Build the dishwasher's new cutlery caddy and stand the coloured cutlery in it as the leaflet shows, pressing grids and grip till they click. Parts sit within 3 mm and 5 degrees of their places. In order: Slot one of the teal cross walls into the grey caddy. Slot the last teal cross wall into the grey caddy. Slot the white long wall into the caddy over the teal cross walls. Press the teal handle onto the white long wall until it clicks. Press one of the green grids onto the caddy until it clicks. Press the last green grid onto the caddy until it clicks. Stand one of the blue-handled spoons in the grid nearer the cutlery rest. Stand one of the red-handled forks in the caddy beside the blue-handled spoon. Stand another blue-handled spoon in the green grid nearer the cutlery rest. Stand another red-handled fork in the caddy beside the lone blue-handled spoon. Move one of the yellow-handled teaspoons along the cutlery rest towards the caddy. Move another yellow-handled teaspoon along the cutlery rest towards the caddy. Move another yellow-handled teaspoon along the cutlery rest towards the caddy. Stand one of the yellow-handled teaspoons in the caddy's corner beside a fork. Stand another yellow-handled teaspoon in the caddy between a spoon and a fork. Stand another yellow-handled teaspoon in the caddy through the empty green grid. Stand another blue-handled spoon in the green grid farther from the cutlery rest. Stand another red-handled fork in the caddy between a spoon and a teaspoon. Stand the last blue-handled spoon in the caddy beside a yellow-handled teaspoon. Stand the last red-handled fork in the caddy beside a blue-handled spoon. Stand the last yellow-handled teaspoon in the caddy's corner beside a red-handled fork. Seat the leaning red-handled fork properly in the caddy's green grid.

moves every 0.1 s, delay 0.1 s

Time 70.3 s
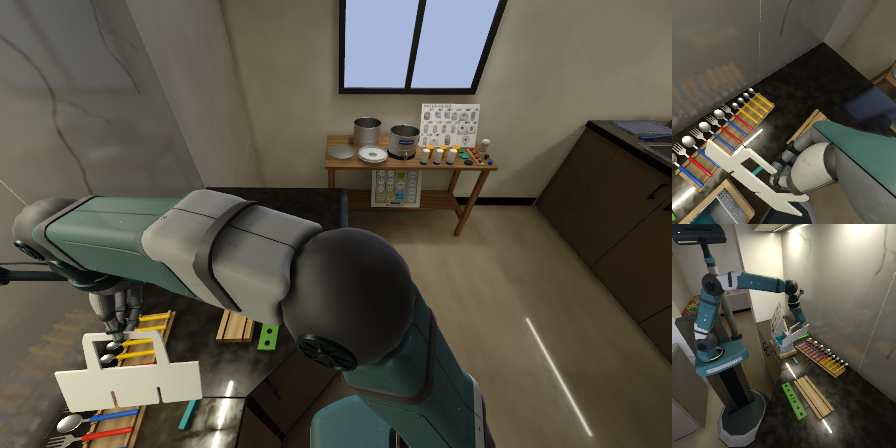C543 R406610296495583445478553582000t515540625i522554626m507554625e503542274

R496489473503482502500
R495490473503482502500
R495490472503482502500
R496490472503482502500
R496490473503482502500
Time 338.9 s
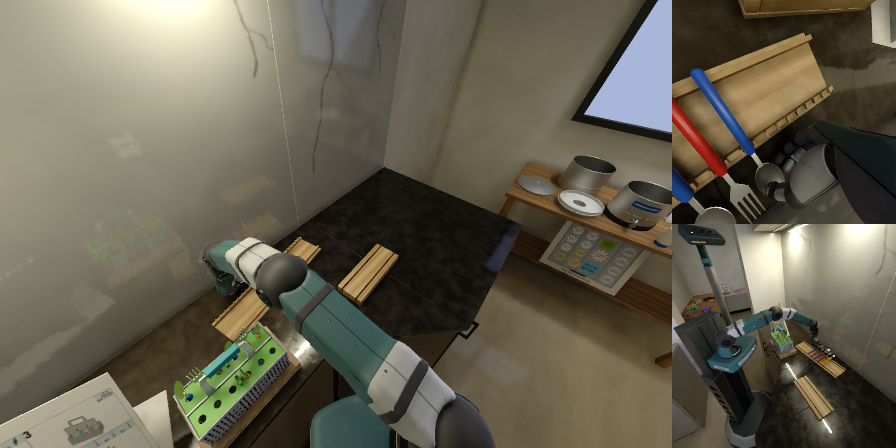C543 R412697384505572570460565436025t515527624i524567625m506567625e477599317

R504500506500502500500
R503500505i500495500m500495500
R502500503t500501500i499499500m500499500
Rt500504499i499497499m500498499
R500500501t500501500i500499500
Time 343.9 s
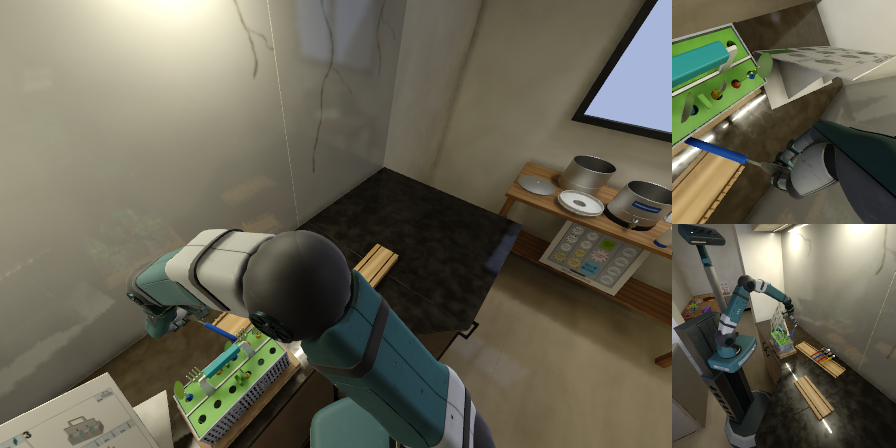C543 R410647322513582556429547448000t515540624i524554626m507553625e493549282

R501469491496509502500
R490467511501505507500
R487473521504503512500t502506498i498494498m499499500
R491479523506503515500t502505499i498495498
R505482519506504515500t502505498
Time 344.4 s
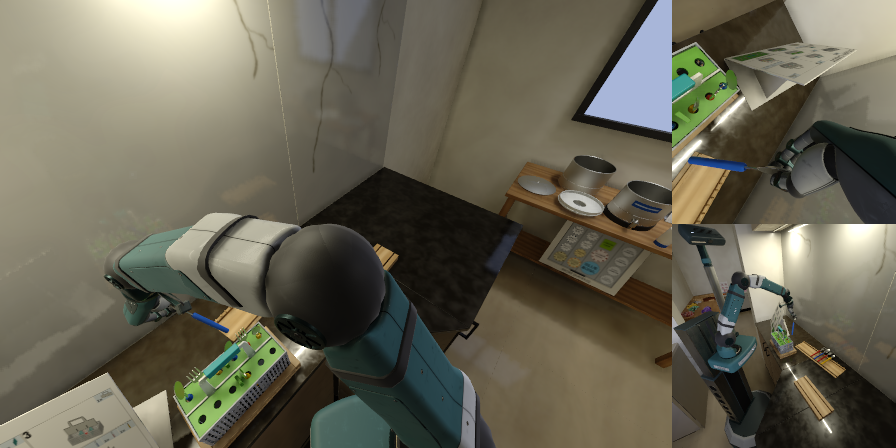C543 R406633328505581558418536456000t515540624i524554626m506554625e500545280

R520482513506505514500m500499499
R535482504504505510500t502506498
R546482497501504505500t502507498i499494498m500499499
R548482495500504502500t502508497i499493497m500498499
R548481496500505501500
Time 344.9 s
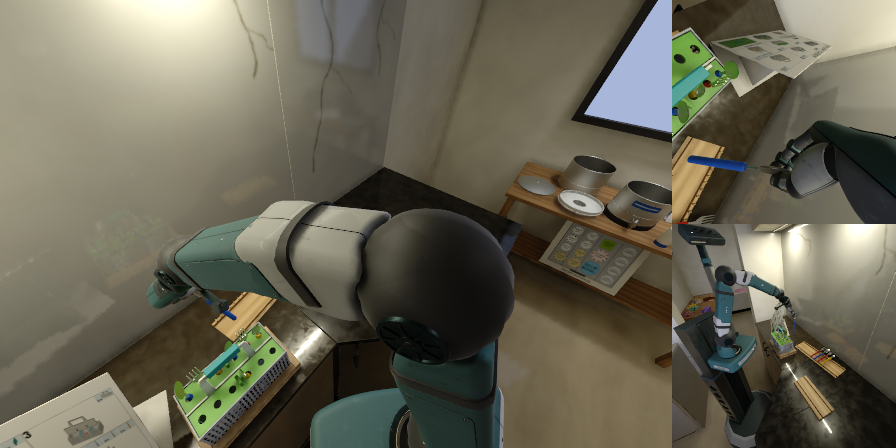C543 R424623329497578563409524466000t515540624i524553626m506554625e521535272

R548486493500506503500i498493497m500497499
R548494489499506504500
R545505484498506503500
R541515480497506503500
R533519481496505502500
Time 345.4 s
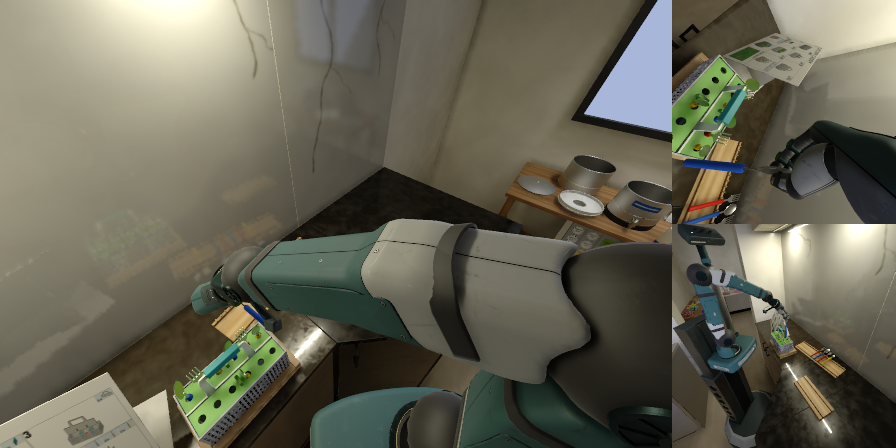C543 R449623321498579562405516475000t515540623i524553625m506553625e544532260

R525519485496504501500
R513517492497503501500
R504514499498503501500t503508498
R500508501t503507499m500499500
Rt503505499i499495498
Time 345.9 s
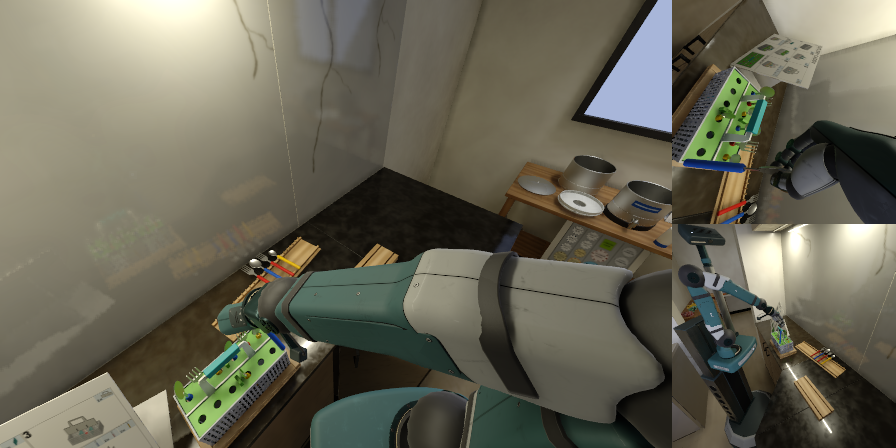C544 R455631317499581558403513480000t515540624i524553625m506553625e546533259

hold
hold
Ri498494498
hold
R500500500
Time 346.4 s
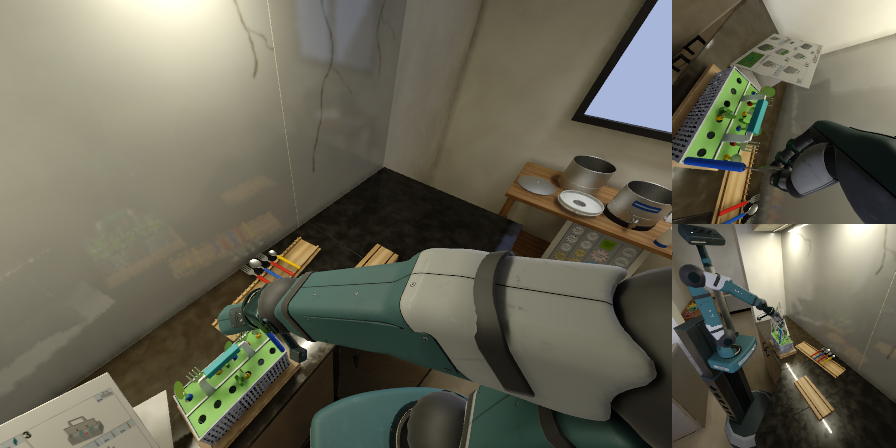C543 R455631317499581558403513480000t515540624i524553626m506554626e546533259

hold
hold
R491502499500498500500
R483504499500497500500
R483505500
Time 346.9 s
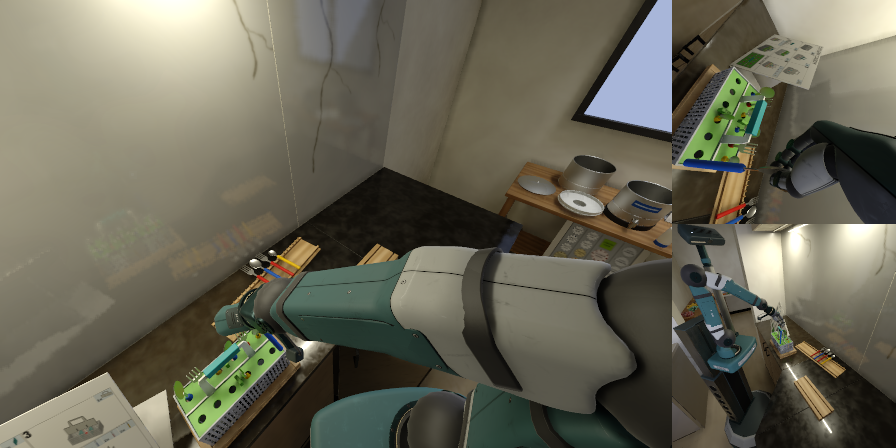C543 R451632317498581558403513478000t515540624i524553626m506554626e542532261

R489505500500499500500
R496503500
hold
R499500500
hold
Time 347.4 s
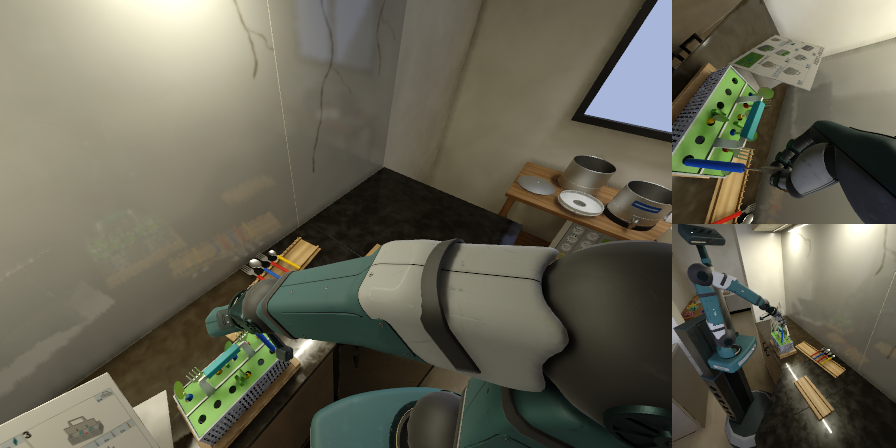C543 R449633317497581558404513477000t515540624i524553626m506554625e539532263

hold
R499500498500499500500
R497501498
R497503499
R498504501
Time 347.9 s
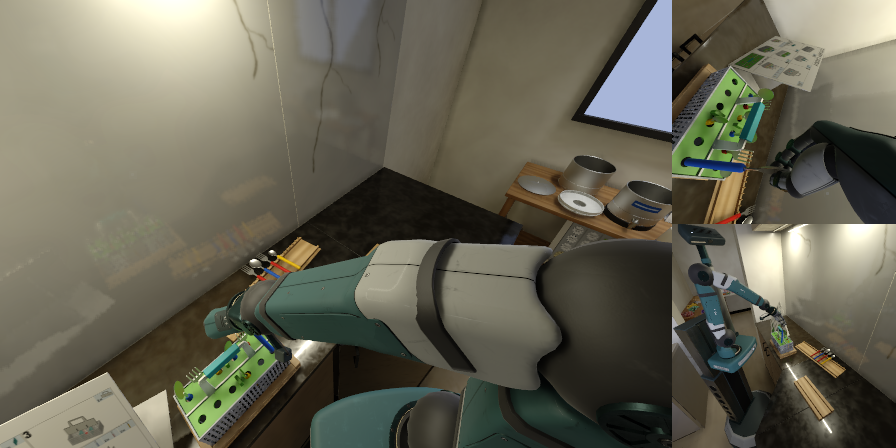C543 R448634317497581558404513476000t515540624i524553626m506554625e538532263

R499505502
R499505502
R500505501
R501505500
hold
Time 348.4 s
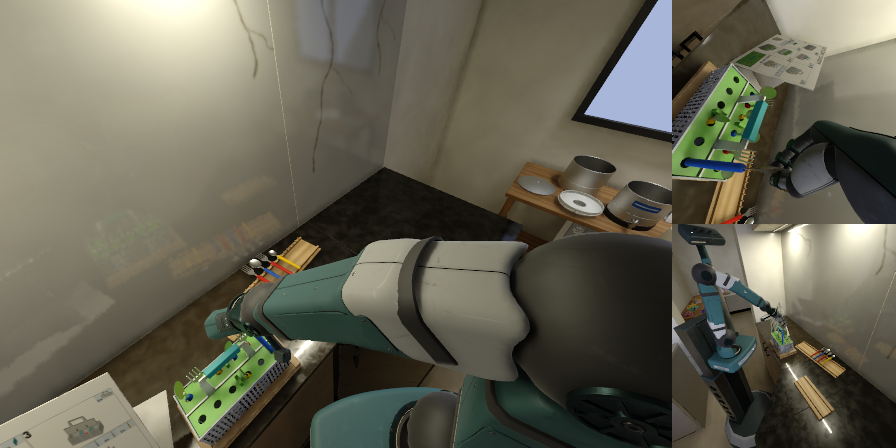C543 R447637317497581558404514476000t515540624i524553626m506554625e536532264

hold
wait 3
R501502500
R502504500
R501503500
hold
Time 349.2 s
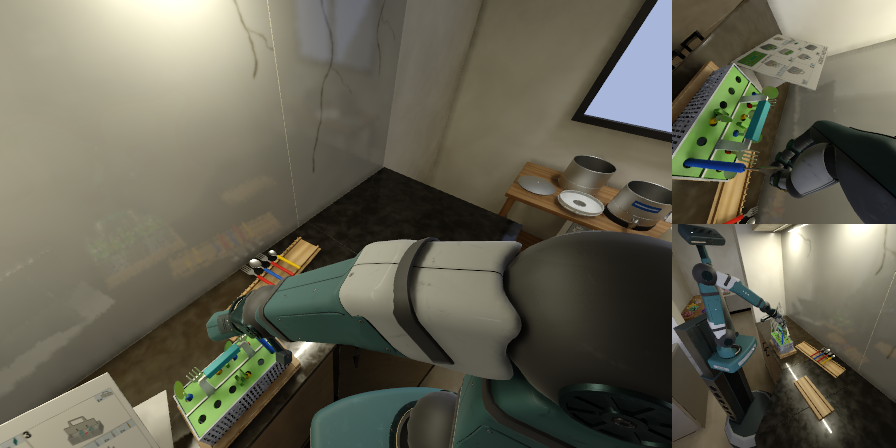C543 R448638317497581558404514476000t515540624i524553626m506554625e535533265

hold
hold
hold
R503503499497504500500
R506506499494507500500
R507508499492509500500
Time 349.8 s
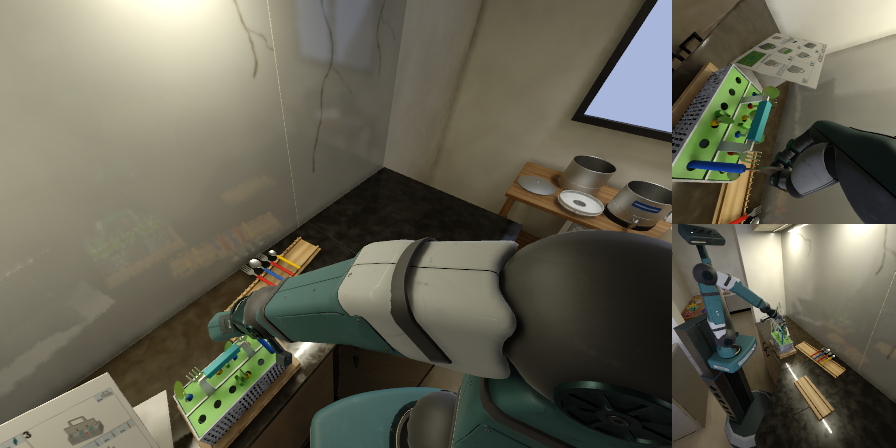C543 R449640317500584554403512481000t515540624i524553626m506554625e535533265

R507509499491510500500
R507509499491510500500
R506509499491510500500
R506509499492511500500
R506509500492511499500
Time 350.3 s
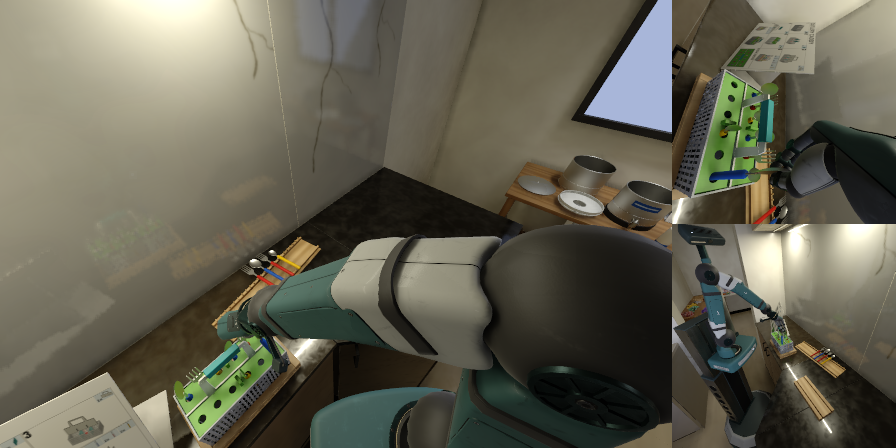C543 R453645315509592539401510499000t515540624i524553626m506553625e533533266

R506509500492511499500t501503499i499496498m500499499
R505509500492511500500
R505509500492511500500i499496499
R505509500493511499500
R505509501493511499500
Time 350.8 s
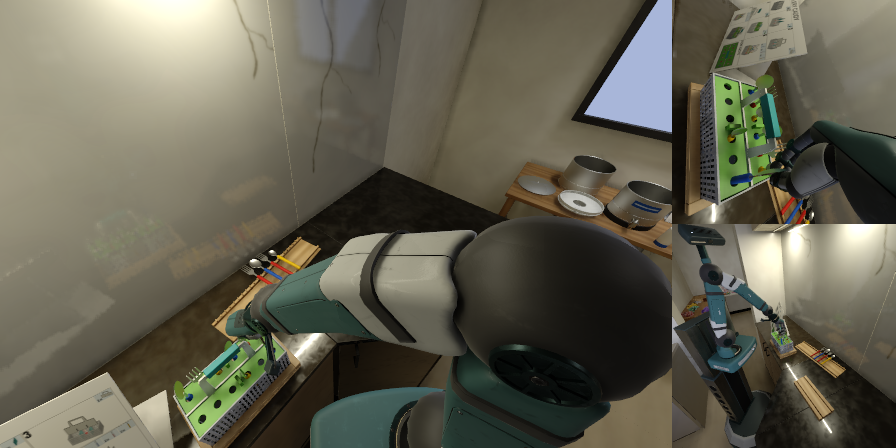C543 R456651315517596520403513520000t515540624i524553626m506552624e529533269

R505509501493511499500
R504510501493512500500
R504509501493512500500
R504509501494511499500
R503509502494510499500
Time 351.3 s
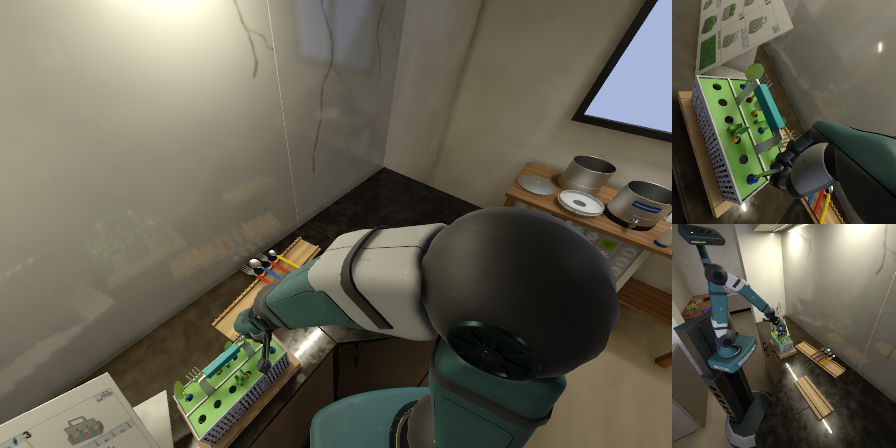C543 R458656314520598504409517537000t515540624i523553626m506552624e525534272

R502507502495509499500
R502505501496507500500
hold
hold
R500500500500500500500
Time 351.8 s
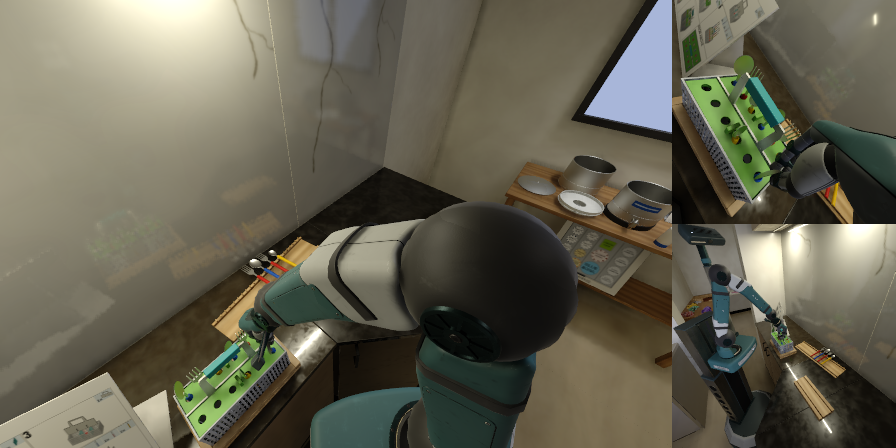C543 R459658314521598497413520545000t515540624i523553626m506552624e523535274

hold
hold
R500500501
R500500502
R500502502
R500504500
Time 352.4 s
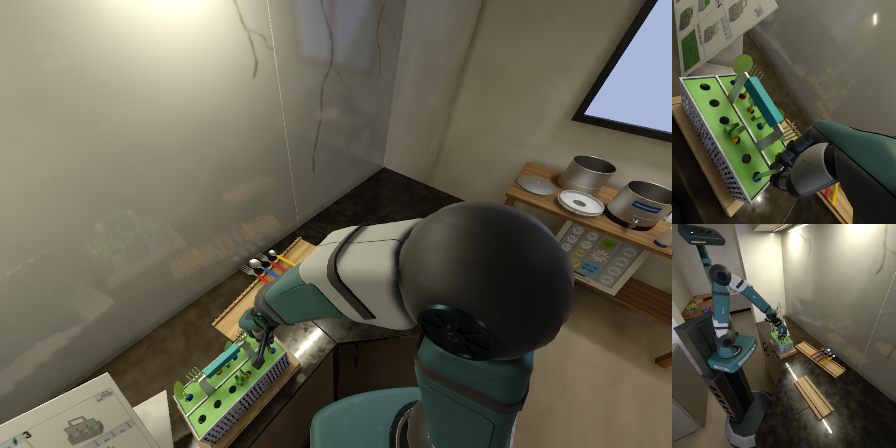C543 R459659315521598497413520545000t515540624i523553626m506552624e523535274

R500503500
hold
hold
Rt501502500i500497499
R500498500t500501500i500499500
R500486500t500499500i500501500m500501500
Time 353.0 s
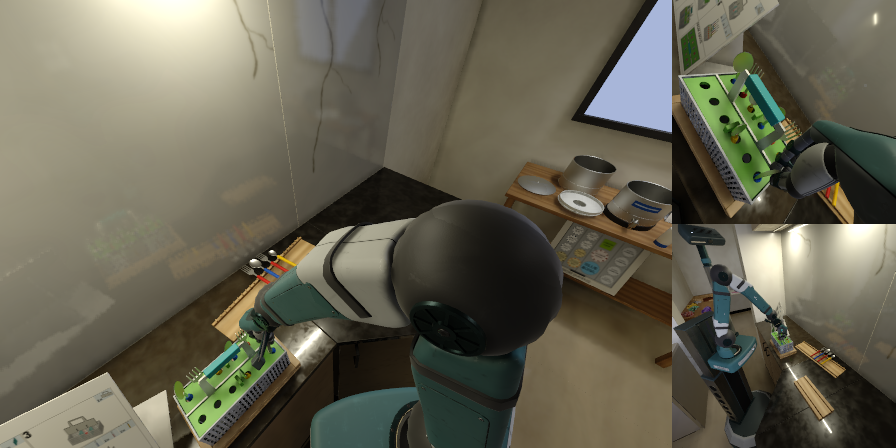C543 R459659315521598497413520545000t515539624i524553626m506552624e522535274

R500474501t500497500i500503500m500504500
R497471507502496499500t500495500i500506500m500506500
R492477515503492497500t500499500i500504500m500502501
R486493522505488495500t500490500i500511500m500510501
R484509527506485494500t500492500m500509501
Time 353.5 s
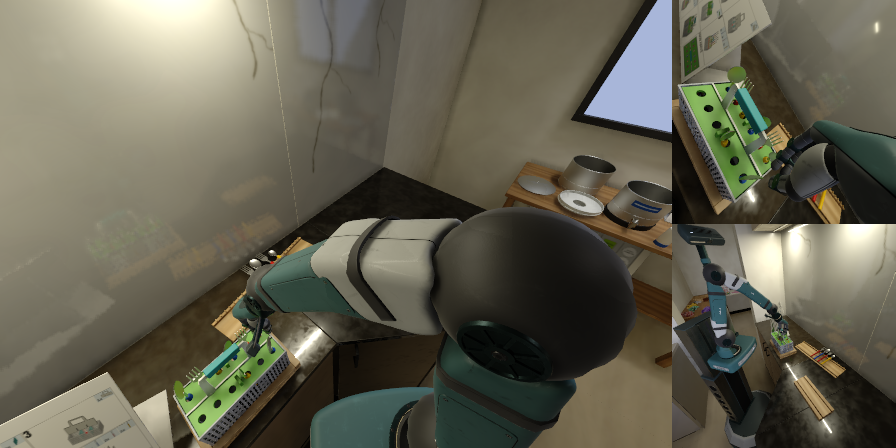C543 R456648320524597502410521539006t515536624i524558626m506556625e525534273

R483515529506484494500
R483516529506484494500m500504500
R484515528506483495500
R484515528507483495500
R484514528506483495500
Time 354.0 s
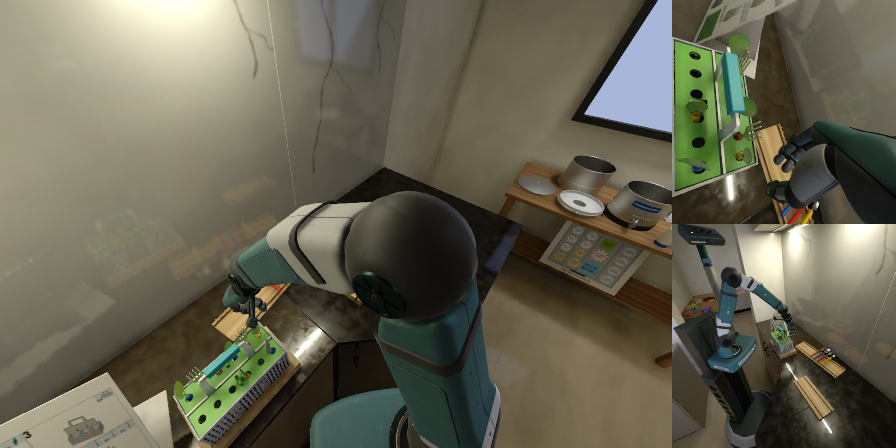C543 R447656336531592522405529512023t515528624i524566626m506566625e510541285

R484514528506484495500
R484515528506484495500
R484515528506483495500
R483516529506483495500
R483517529505483495500
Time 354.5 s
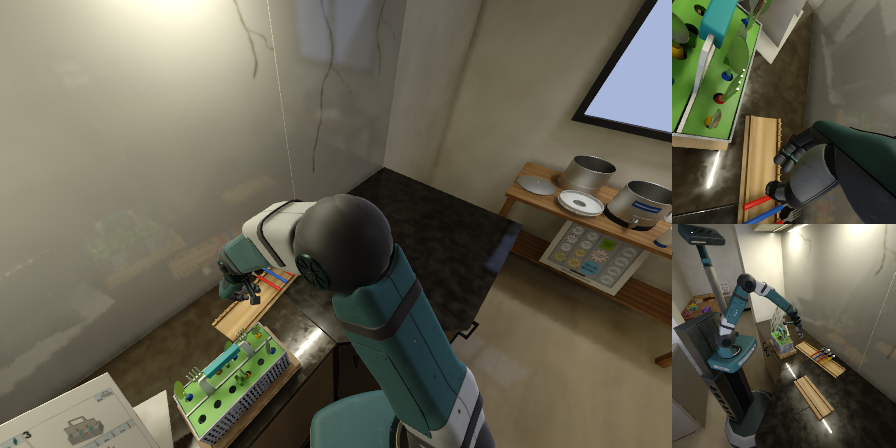C543 R438664353531586542409540486023t515528624i524566626m506566625e499551296

R484518529505483495500
R484518528505483495500
R484517528505483495500
R484517528505483495500
R485516527505483495500
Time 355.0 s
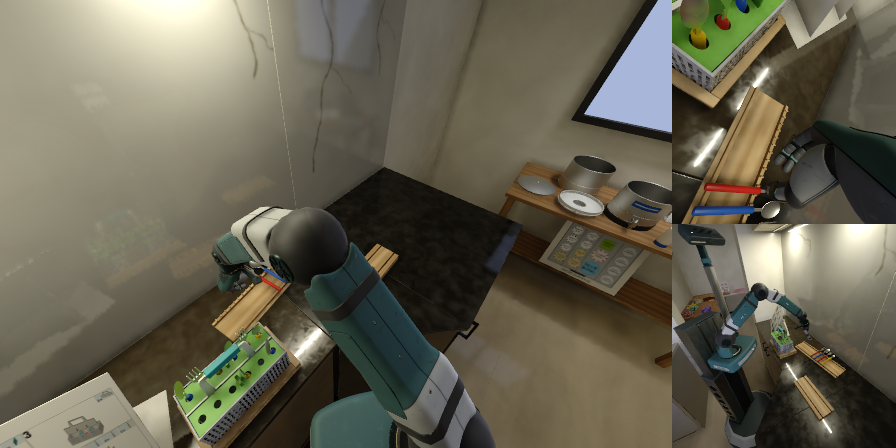C543 R428674371523577559425553460023t515528624i524566626m506566625e489566306

R486514527505483495500
R487512526505483496500
R487510525505483496500
R487509523505483495500
R489509522505483495500
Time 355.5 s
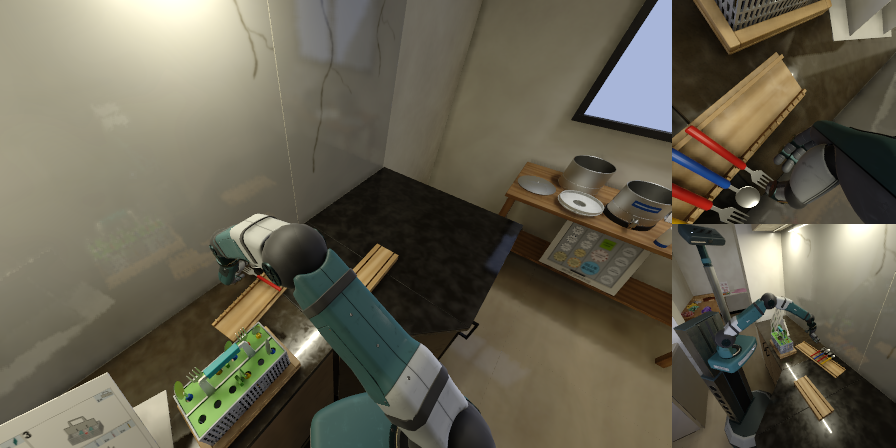C543 R420680384510570570444562446023t515528624i524566626m506566625e484580314

R491512519504485496500
R492514516503488497500
R495515510502492498500
R498515505502496500500
R500509502
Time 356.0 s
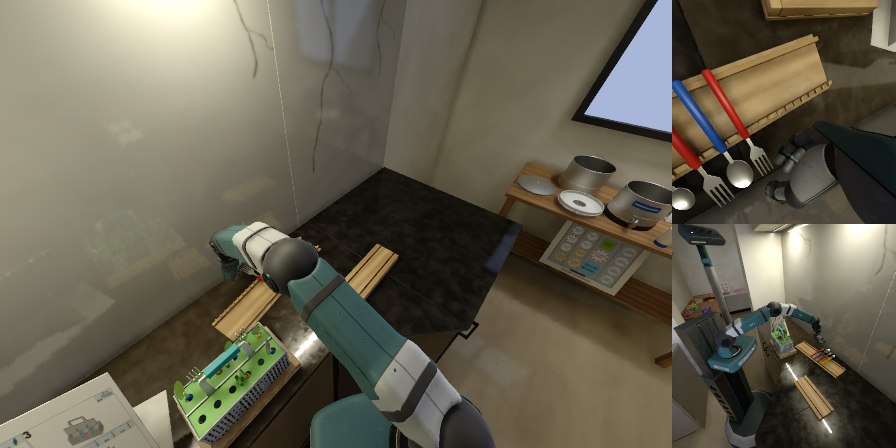C544 R416687392498566575462569439023t515528624i524566626m506566625e481592318

R500503500500500500500
hold
hold
hold
R501507499
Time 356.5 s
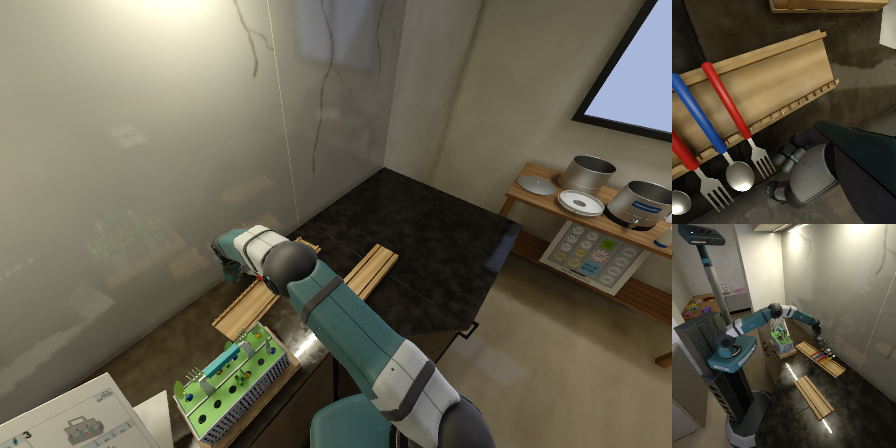C543 R415689393498566575462569439023t515528624i524566626m506566625e481592318

R501515499
R501517499
R501515500
R501510502
R502506504
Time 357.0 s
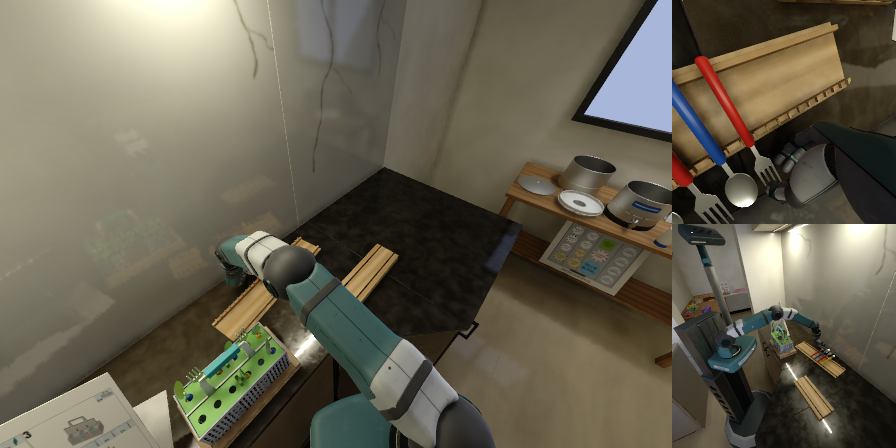C543 R416696393498566575462569439023t515528624i524566626m506566625e480597319

R503503504500501500500
R503501505t500505500i500494500m500495500
R503500504
R502500503
R501500502t500505499i500497499
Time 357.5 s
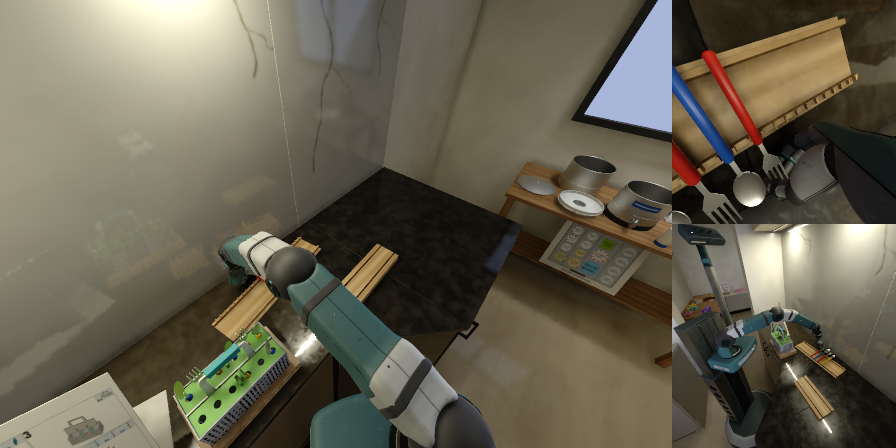C543 R417697395499566575461569439014t515532624i524561626m506561625e481598320

Rt500501500i500500499
hold
Ri500501500
hold
Rt500504500i500497500m500496500
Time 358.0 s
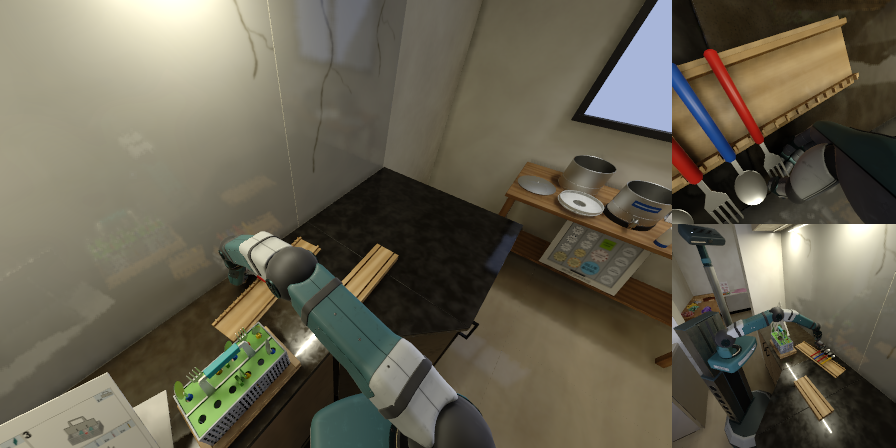C543 R417697395499566576461569439012t515533624i524561625m506561625e481599320

Rt500505500i500496500
Rt500505500i500496500m500495500
Rt500505500i500496500m500495500
Rt500504500i500496500m500495500
Rt500505500i500496500m500495500
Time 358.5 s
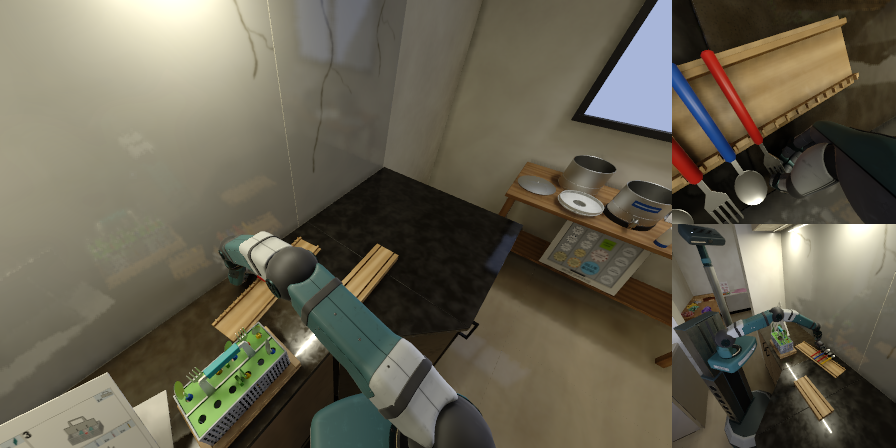C543 R417697395499566576461569439001t515539625i524555625m506554625e481599320

Rt500500499i500495500m500499500
Rt500504499i499499500m500499499
Rt501508497i499498499m500497498
Rt501512496i499498498m500495497
Ri499497498
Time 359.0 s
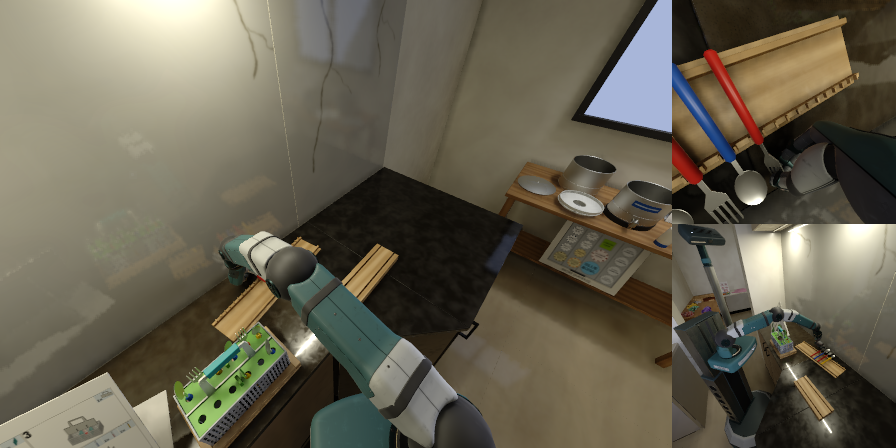C543 R417697395499566576461569439000t515541624i524554625m507553625e481599320

Ri499496499
Ri499496499m499495498
hold
hold
R501491500500501501500
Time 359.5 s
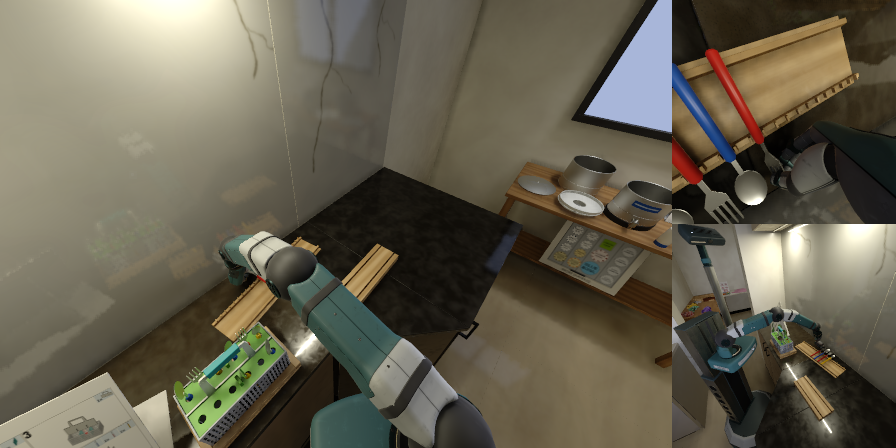C543 R417697395499566576461569439000t515541624i524554625m507553625e481599320

R501482501
R501477501
R501477500500500500500
R500485500
R500495500i499494498
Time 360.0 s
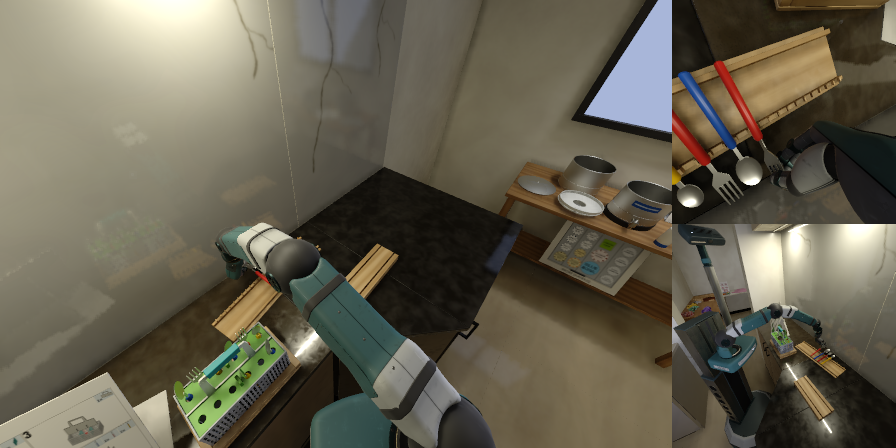C543 R417687395499565576460569440000t515541624i524555626m506553625e482591319

hold
hold
R500489496
R498480490
R494481476499500501500
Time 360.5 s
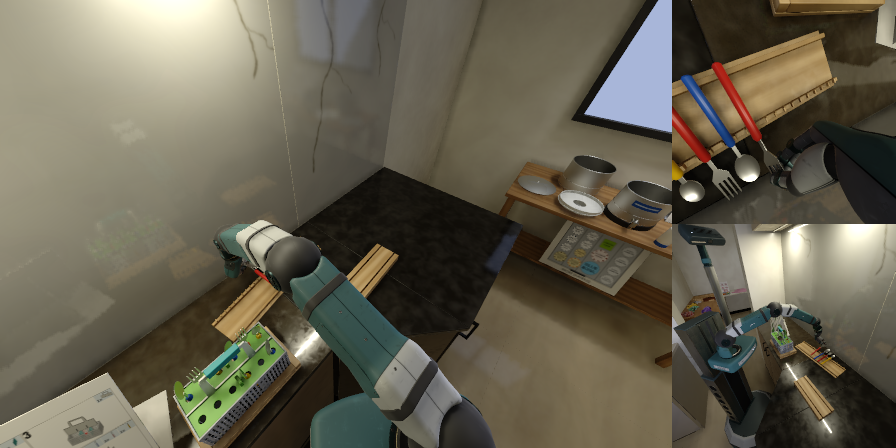C544 R417683393499565576460569440000t515541624i524555626m506553625e483587317

R490487464499499501500
R488487458499499502500
R488485457498500502500
R490482457497500501500
R490482457497499500500
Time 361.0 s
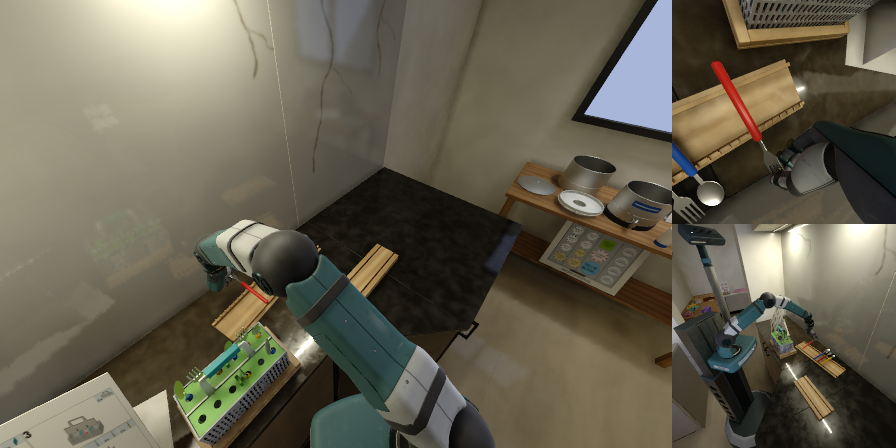C543 R411675372496567574459566438000t515541624i524555626m506553625e482573306

R487489456499498502500
R483498457501497505500
R482510460503497509500
R483518464504498511500
R492518470503498509500
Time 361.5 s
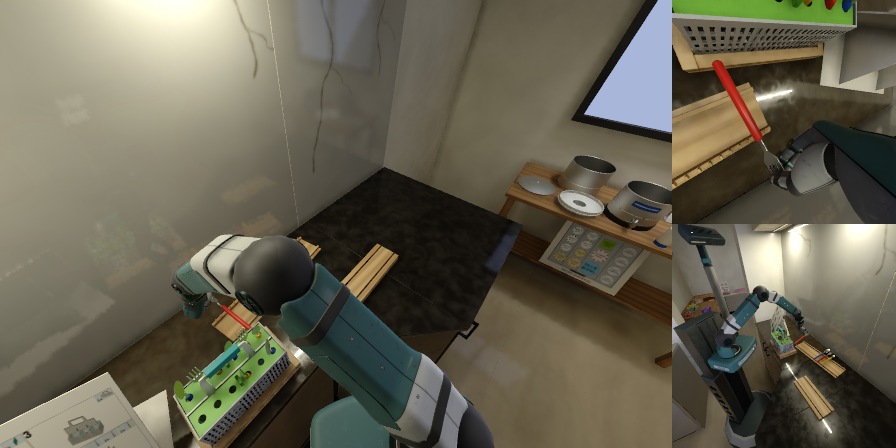C543 R402676350484564576453563438000t515541624i524555626m506553625e480567296

R501514476503498507500
R503507485
hold
R499500498500500500500
Rt501508497i498494497
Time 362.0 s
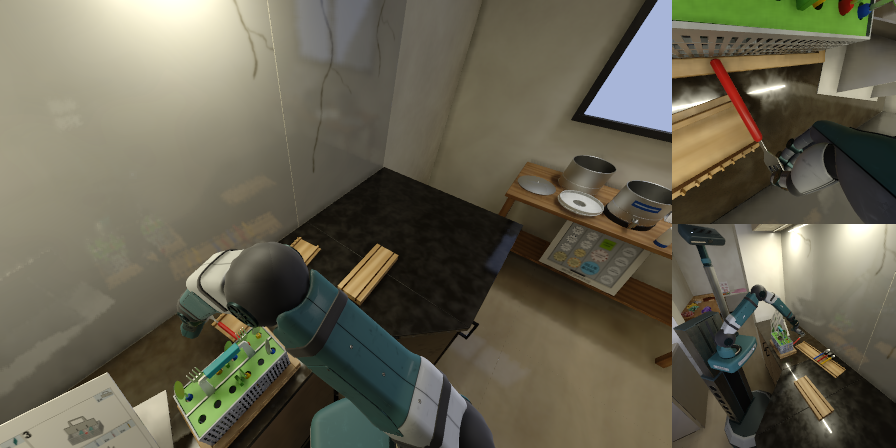C543 R402680343479561577450561438000t515541624i524554626m506553625e480566293

R500498498
R497491491500498500500
R495483482499498500500
R496472479495503499500
R498463479492508498500
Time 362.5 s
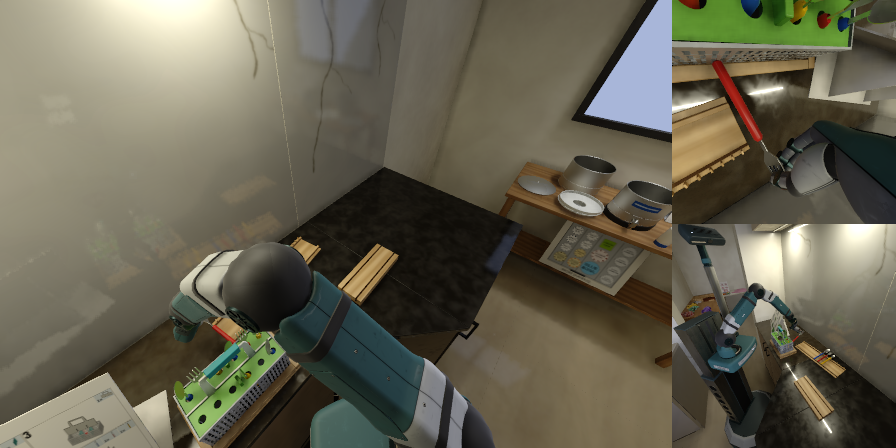C543 R401672337479563575451559436000t516541624i524554625m506552625e482561289

R502461480491510498500
R506462480490512498500
R508465480490513497500
R510468481491513497500t499510497m500498499
R512471480491513497500
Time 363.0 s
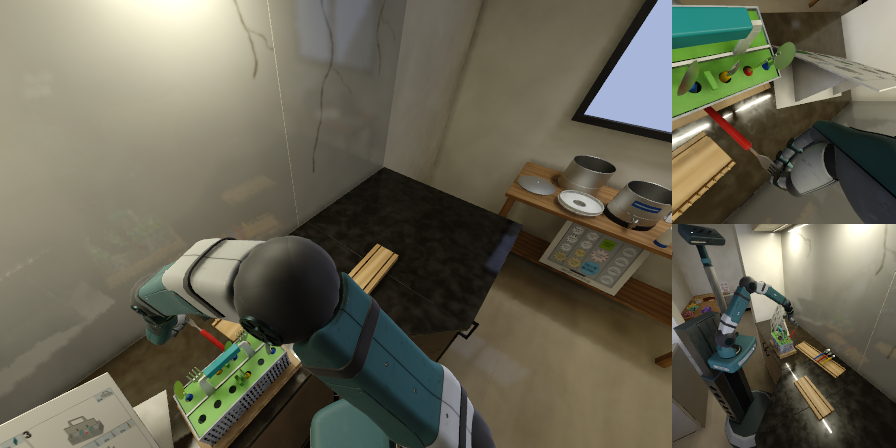C543 R405653326497576566439551439000t516540624i524554625m506551624e491551282

R514474478491513497500
R516478475492513496500
R514479477493512496500
R502471492496508500500
R489463508501503504500
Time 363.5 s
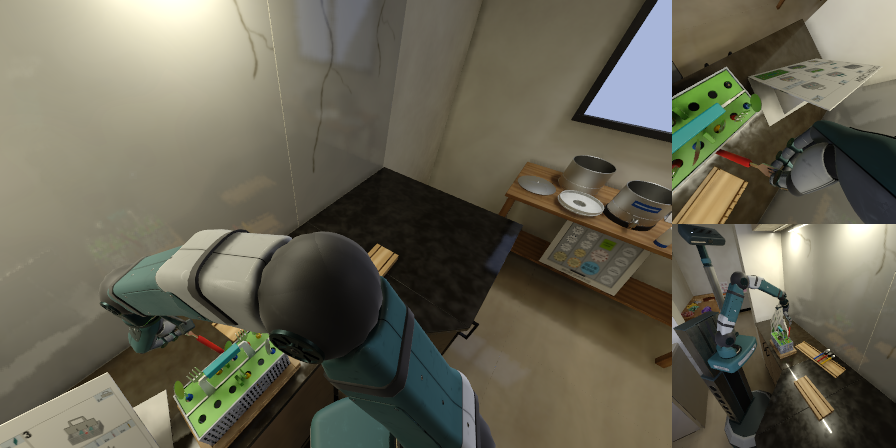C543 R411639315513583554428546447000t515540624i524554625m506552624e498545277

R484461519503501509500
R487463521504503512500
R508466510501505508500
R528467496498507502500
R534465490495507496500
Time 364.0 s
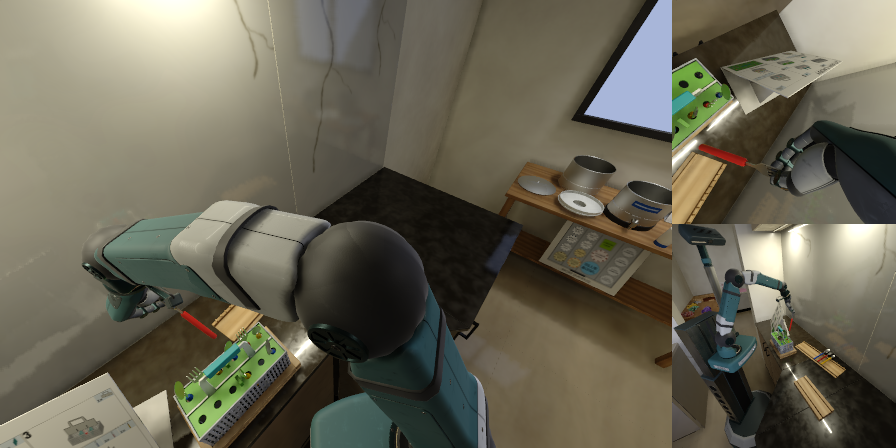C544 R412619320507583556419537455000t515541624i523553625m507553625e509539275

R532464489493507492500
R534475488495508496500
R540490485498507504500
R545505482501506510500
R544518482503505514500
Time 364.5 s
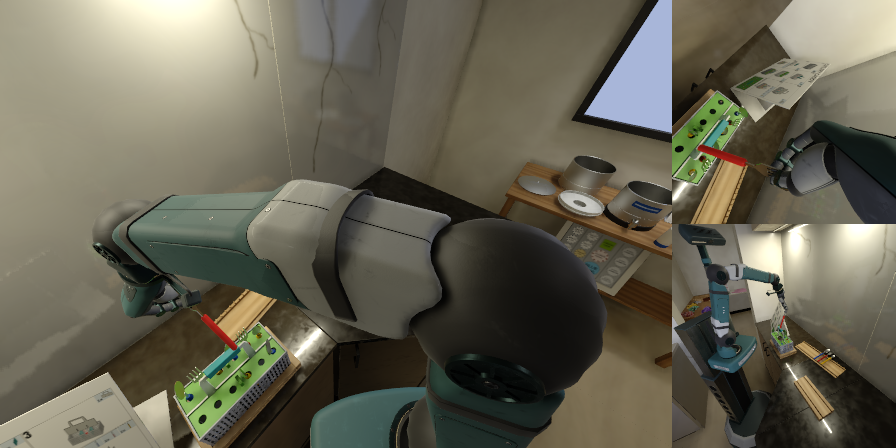C543 R432610312511586550413532463000t515541624i523553625m507553625e529533267

R541527483503504515500
R538529483503504515500
R533527486503503514500
R525525491502503511500
R513520497501502507500
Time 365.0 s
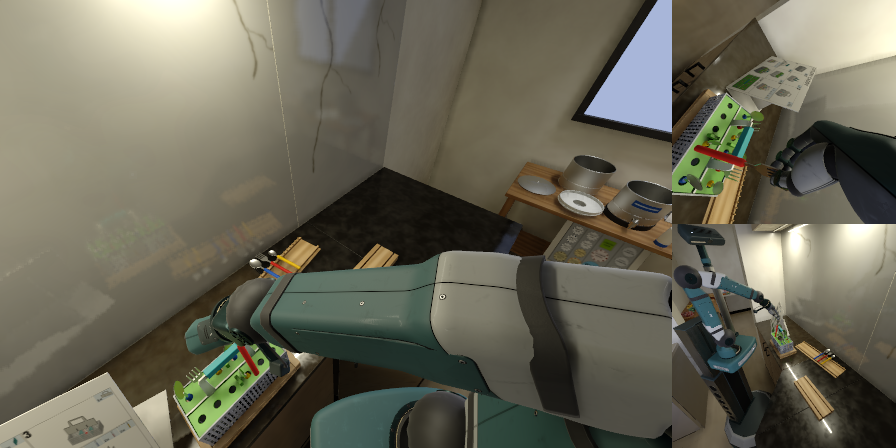C543 R450624304491583555405509471000t515541624i523553625m507553625e552533257

R504514500501501504500i499496499
R501508501500501502500
hold
hold
hold
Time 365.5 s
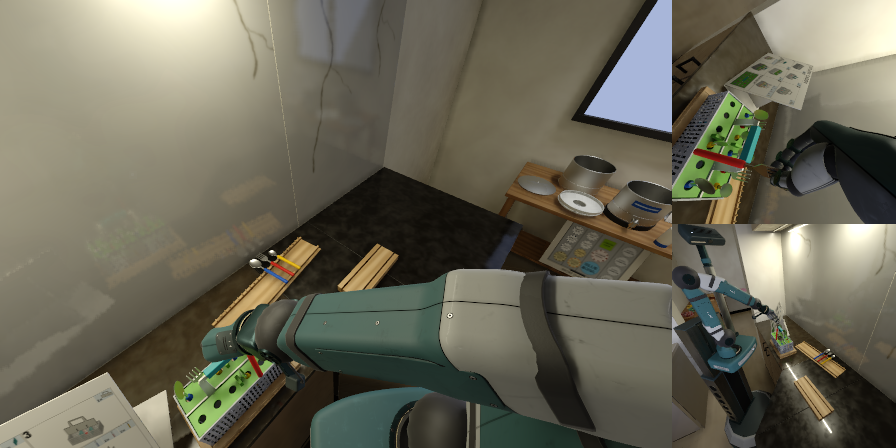C543 R452628304489582556404505473000t515541624i523553625m507553625e552533257

hold
hold
hold
hold
R499502511500503500500
R498504521500505500500
